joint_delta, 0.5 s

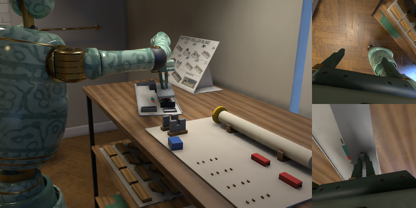R joints 102 28 -81 65 -142 122 -43, 652 -233 79, 3 -9 -100, 61 -79 8, 11. L joints 112 90 -81 132 147 -128 89, 361 382 128, 0 0 -100, 0 -100 0, 110. Torso joints 206. Base. Camera -546 -1059 442, 77 56 -30, 59 -81 -1

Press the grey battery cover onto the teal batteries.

R496459494448505471466489 L500501500500500501499500 B500500500
